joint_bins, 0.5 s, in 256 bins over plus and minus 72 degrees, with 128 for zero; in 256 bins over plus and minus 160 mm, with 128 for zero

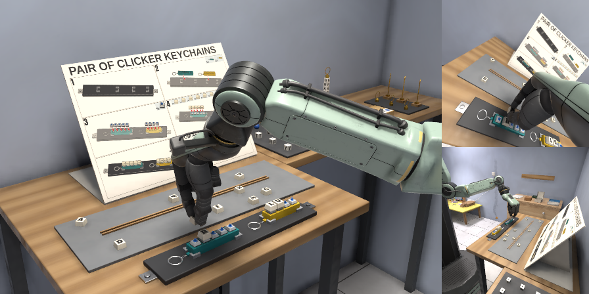R joints -45 6 101 -26 -82 44, 494 314 74, -2 -1 -100, 100 -2 -2, 1, tips 20 41 148, 21 70 150, 8 53 80, -14 50 72. Torso joints 727. Base. Camera -148 647 486, 80 -47 -38, -51 -86 0

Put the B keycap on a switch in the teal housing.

124 126 129 129 130 128 0 128 128 128 128 128 128 128 128 128 128 128 128 128 128 128 128
